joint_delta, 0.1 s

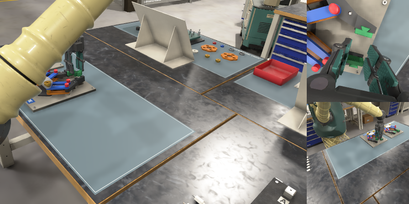R joints 134 30 34 106 -56 -57 -6, 731 -195 86, 0 0 -100, 78 -62 0, 36. Torso joints 563. Base. Camera -342 -632 648, 84 5 -54, 12 -99 9

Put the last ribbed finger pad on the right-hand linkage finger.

R497499498500498504501465 B500500500
